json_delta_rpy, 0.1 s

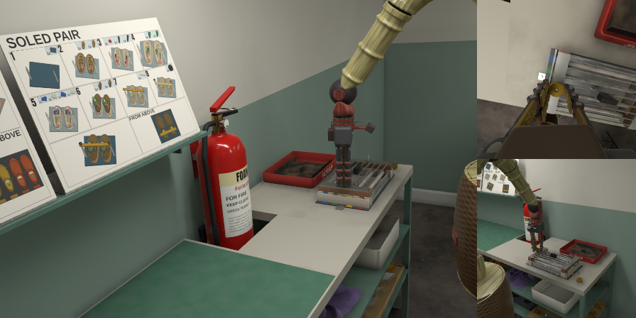R 507 -139 87, 1 -1 -100, -4 -100 1, 32. Base. Camera 462 1263 645, 25 -91 -32, -97 -23 -9

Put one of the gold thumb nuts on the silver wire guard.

{"arm": {"rotation": {"roll": -0.1, "pitch": -0.1, "yaw": -11.8}, "grip": 0.00}}
